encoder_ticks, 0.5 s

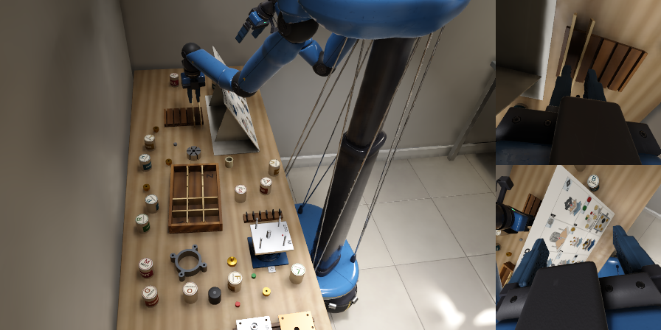R joints -20 14 128 0 -112 20, 511 -59 1199, 47 17 -87, 4 -98 -17, 94. L joints -5 27 66 0 -93 153, 592 174 956, -1 0 -100, 53 85 0, 22. Torso joints 845. Base. Camera -536 1106 2017, 46 -54 -71, -73 -69 5
1819,2205,3506,2045,773,2276,94,1995,2353,2796,2046,989,3788,22,845,0,0,2048

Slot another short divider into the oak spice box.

1818,2205,3506,2046,773,2277,94,1977,2451,2561,2046,1132,3738,22,845,0,0,2048
